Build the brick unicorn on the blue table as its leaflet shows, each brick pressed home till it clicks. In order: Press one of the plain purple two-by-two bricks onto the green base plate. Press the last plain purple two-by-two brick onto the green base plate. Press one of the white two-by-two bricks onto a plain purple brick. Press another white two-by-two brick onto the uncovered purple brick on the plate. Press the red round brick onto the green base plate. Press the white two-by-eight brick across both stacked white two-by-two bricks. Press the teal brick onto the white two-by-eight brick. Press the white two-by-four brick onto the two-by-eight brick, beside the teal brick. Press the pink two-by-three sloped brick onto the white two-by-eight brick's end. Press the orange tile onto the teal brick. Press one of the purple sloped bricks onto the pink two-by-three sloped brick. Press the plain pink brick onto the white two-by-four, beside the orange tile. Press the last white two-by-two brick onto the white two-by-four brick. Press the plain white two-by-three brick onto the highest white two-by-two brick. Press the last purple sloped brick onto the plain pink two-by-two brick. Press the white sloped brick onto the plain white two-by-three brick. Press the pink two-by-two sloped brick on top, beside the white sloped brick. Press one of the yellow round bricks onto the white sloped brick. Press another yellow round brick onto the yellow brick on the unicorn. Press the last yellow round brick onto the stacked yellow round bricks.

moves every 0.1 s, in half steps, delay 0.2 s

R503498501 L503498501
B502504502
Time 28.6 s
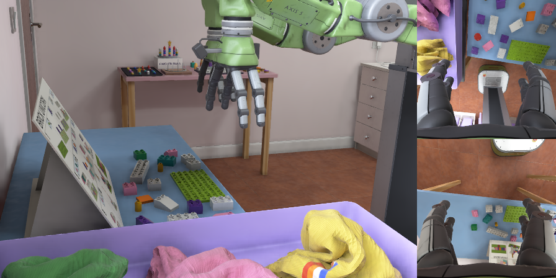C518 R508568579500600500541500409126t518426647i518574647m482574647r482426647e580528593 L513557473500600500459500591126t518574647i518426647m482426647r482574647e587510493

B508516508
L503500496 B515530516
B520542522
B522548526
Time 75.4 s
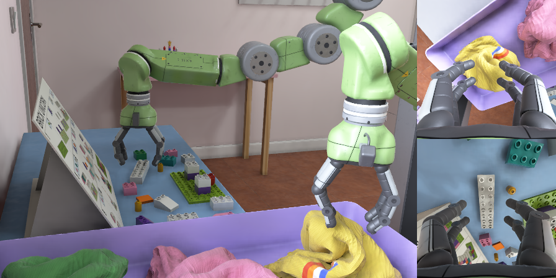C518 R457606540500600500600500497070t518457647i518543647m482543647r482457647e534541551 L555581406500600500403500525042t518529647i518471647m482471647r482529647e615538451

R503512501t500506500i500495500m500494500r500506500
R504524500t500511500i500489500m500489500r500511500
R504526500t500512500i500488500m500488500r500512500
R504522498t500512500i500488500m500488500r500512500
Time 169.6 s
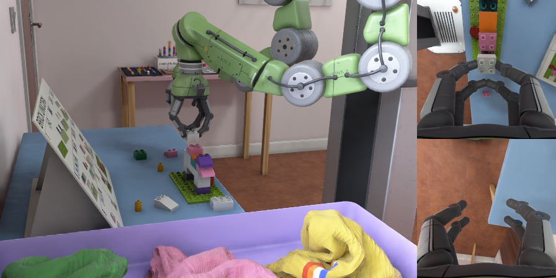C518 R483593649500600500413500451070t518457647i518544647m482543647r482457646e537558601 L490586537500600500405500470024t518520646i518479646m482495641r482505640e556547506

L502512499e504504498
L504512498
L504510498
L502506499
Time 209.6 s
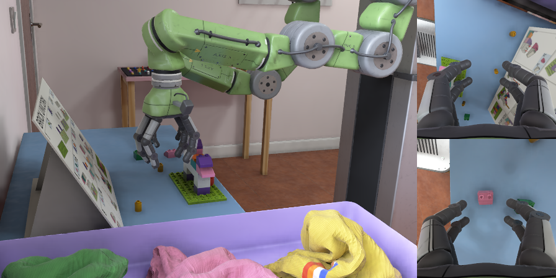C518 R472606584500600500414500449070t518457647i518544647m482543647r482457646e545564603 L480583476501600500411501454055t518535646i518465647m482464646r482535646e553525500

Re497496499 L492526450499576503500e481504474
Re497496499 L493532452501576502500e481504474
L494536454500574500500
L493544456498570501500
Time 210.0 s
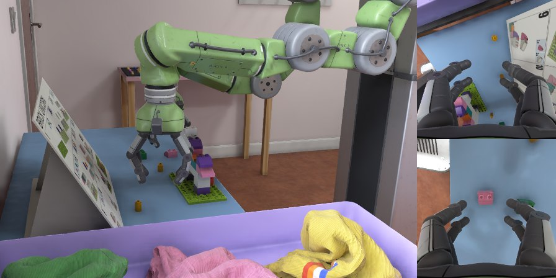C518 R472606584500600500414500449070t518457647i518544647m482543647r482457646e545563603 L477589465501600500400500509055t518535646i518465647m482464646r482535646e549526495

L494550463499560503500
L497550477499538503500
L500542491499518503500
L502528499499508503500
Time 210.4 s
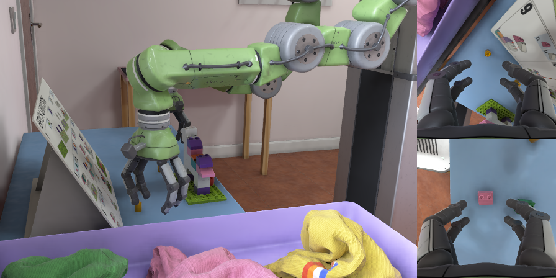C518 R472606584500600500414500449070t518457647i518544647m482543647r482457646e545563603 L476598457501600500414501551055t518535646i518465647m482464646r482535646e545525489

L503514501
L503506501
hold
hold
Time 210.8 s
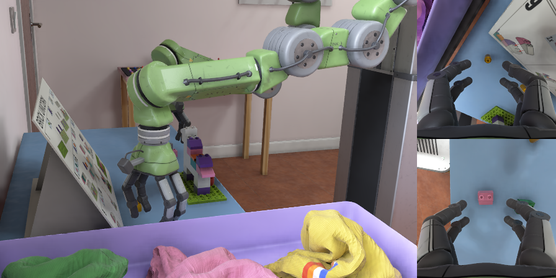C518 R472606584500600500414500449070t518457647i518544647m482543647r482457646e545563603 L475605455500600500419500558055t518535646i518465647m482464646r482535646e544528488

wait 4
R502498504 L502496504
hold
hold
R501500502
hold
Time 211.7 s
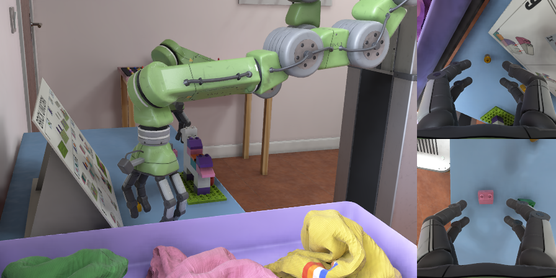C518 R472606584500600500414500449070t518457647i518544647m482543647r482457646e545563603 L475605456500600500419500558055t518535646i518465647m482464646r482535646e544528488

R503500501t500503500i500497500m500497500r500503500
R503510501t500508500i500492500m500492500r500509500
R501522502t500512500i500488500m500488500r500512500
R499526503t500512500i500488500m500488500r500512500
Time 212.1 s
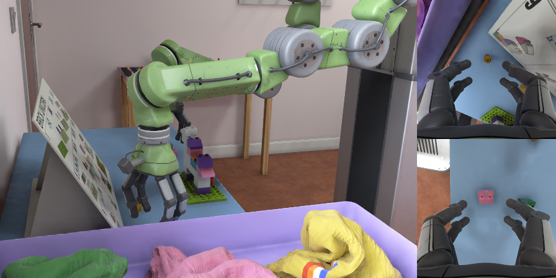C518 R472607584500600500414500449067t518459647i518542647m482541647r482459646e545563603 L475605456500600500419500558055t518535646i518465647m482464646r482535646e544528488

R502524504t500512500i500488500m500488500r500512500
R504518503t500512500i500488500m500488500r500512500
R503510501t500512500i500487500m500488500r500512500
Rt500511500i500487500m500488500r500512500
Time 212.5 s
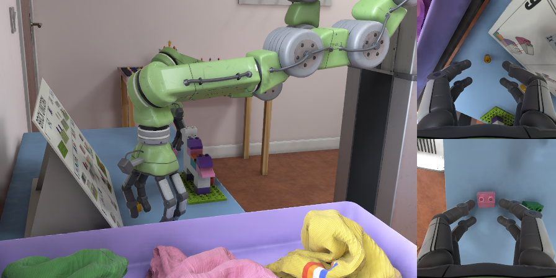C518 R472612585500600500414500449037t518475647i518528647m482527647r482473646e546565603 L475605456500600500419500558055t518535646i518465647m482464646r482535646e544528488

Rt500505498i500491497m500493498r500506498
Rt500517492i500475489m500481491r500519491
R500500500t501527485i500461478m500470481r500530482
R500486500t501530484i500458476m500471481r500529482
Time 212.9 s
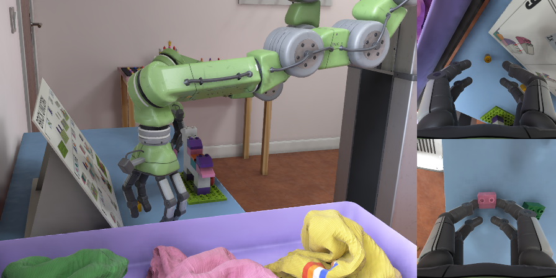C518 R473613585500600500414500449027t518480647i518523648m482514645r482486645e546565604 L475605456500600500419500558055t518535646i518465647m482464646r482535646e544528488

R502466499501498502500t500532484i500456475m500475485r500525485
R506438494501490502500i500456474 L504498503
R509418486500478500500
R512416471500458500500t500531484
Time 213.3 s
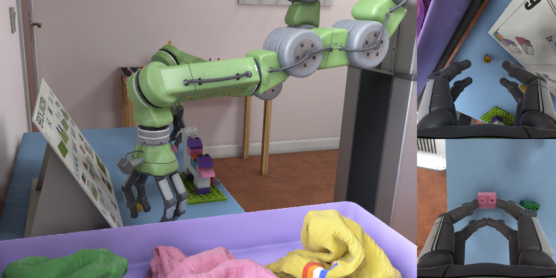C518 R472608584500600500415500448025t519481646i518522647m482505641r482495641e546564603 L475605456500600500419500558055t518535646i518465647m482464646r482535646e544528488

R515424456502440499500
R520436449501430497500
R522446448499426498500
R522454448500424500500
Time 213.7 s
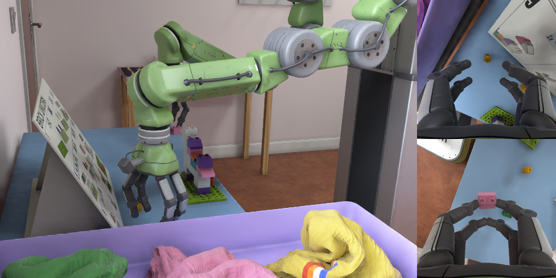C518 R475591577499600501437500422025t518481646i518522647m482505641r482495641e544556601 L475605456500600500419500558055t518535646i518465647m482464646r482535646e544528488

R522458448500426500500
R521464446499424498500 L503498501
R521468446499424498500
R521470446500424500500
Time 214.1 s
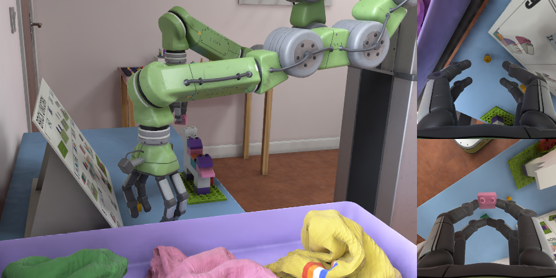C518 R479582565500600500488500401025t518481646i518522647m482505641r482495641e545547597 L475605456500600500419500558055t518535646i518465647m482464646r482535646e544528488

R522472448500424500500
R524476447498424501500
R524478447497424499500
R521480446499424498500
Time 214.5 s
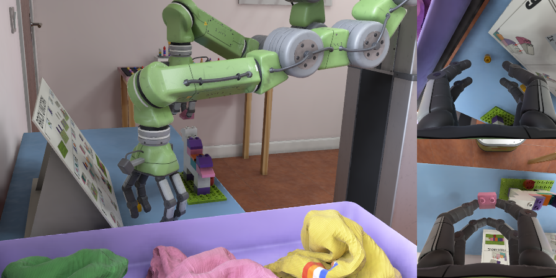C518 R483576554500600501544501410025t518481646i518522647m482505641r482495641e545540593 L475605456500600500419500558055t518535646i518465647m482464646r482535646e544528488

R519482447500424500500
R521484446498424501500e499470478 Le497500499
R522486448498422501500
R522490448498422501500
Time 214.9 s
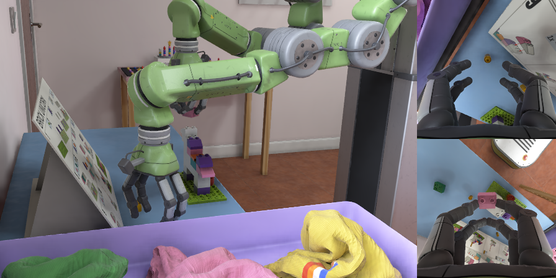C518 R488572542500600500585500448025t518481646i518522647m482505641r482495641e545534589 L475605456500600500419500558055t518535646i518465647m482464646r482535646e544528488

R522494448498426501500
R521498450500430500500
R518506457500438500500
R514516470497456499500
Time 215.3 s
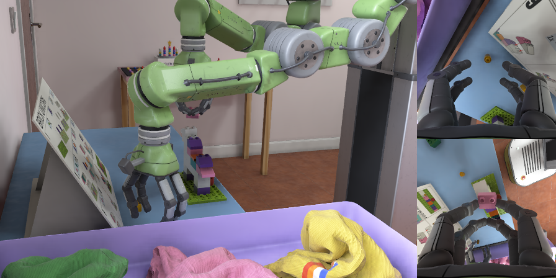C518 R492571530500600500600500502025t518481646i518522647m482505641r482495641e545529583 L475605456500600500419500558055t518535646i518465647m482464646r482535646e544528488

R509522486497476499500
R505522497498490501500
R503514501
hold
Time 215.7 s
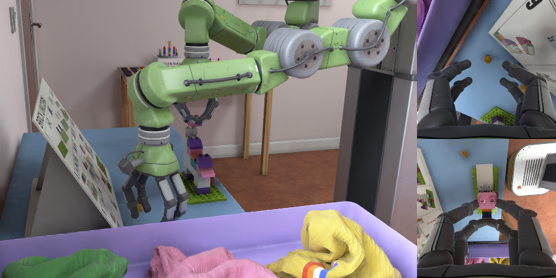C518 R494574524500600500595500530025t518481646i518522647m482505641r482495641e545529580 L475605455500600500419500558055t518535646i518465647m482464646r482535646e544528488

R501500502
R501500502500500500500
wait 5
R500504500502500499500 Le497510499
R497510499504500498500
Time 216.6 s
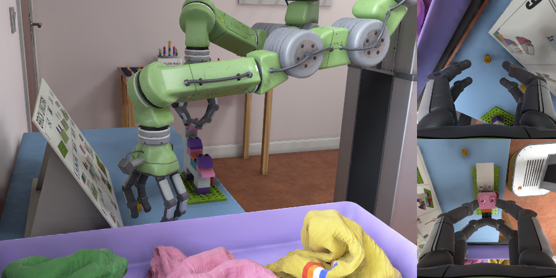C518 R494576524500600500595500531025t518481646i518522647m482505641r482495641e545530580 L475605456500600500419500558055t518535646i518465647m482464646r482535646e544528488

R497514499
R498512501
R500512504
R503510505
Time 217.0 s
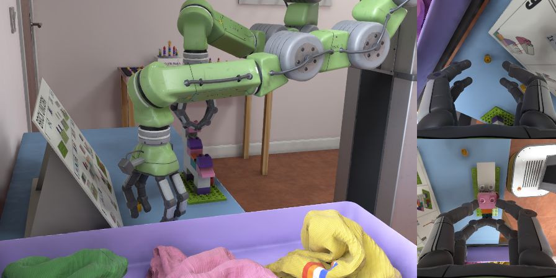C518 R494578523501600501595499531025t518481646i518522647m482505641r482495641e544531579 L475605456500600500419500558055t518535646i518465647m482464646r482535646e545530488

R502510504
R501508502
R501506502
R501506502
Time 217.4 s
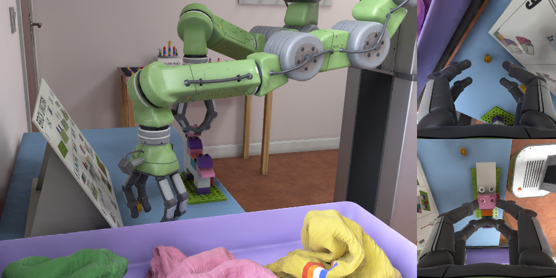C518 R493581524501600501595499531025t518481646i518522647m482505641r482495641e544532579 L475605456500600500419500558055t518535646i518465647m482464646r482535646e545530488

R502506504
R502504504
hold
hold
